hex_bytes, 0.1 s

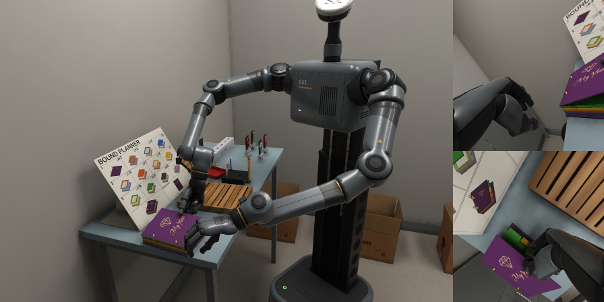R -187 571 907, -41 37 -84, 10 93 36, 0, tips 17 41 123, 24 55 124, 6 54 124, -14 43 57. L -112 561 710, -50 86 -4, 83 50 27, 26, tips 17 -26 124, 25 -68 125, 6 -68 125, -14 -68 121. Base. Camera 639, -2 35 94, 100 5 0

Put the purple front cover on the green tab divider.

800800800800800800FFF8017F180380180C803800800800800800800800800800800800800BC3800800800800800800800800800800800800800800800
